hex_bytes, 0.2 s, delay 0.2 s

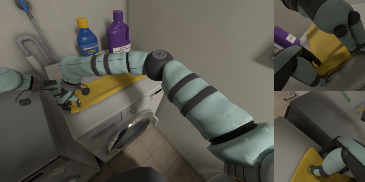R -254 423 249, 13 99 8, -86 15 -48, 14, tips 13 21 104, 12 60 106, 5 37 62. L -309 422 320, 12 99 10, -75 16 -65, 14, tips 13 -20 104, 13 -57 105, 5 -36 62. Base. Head -20 38. Camera 1289, 6 76 65, 100 -8 0

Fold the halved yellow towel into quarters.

7FD7E581189A808800F537FE8278018037D18028008008008017DA80989F8107FFF238017E7801800821802800800800800800800800800
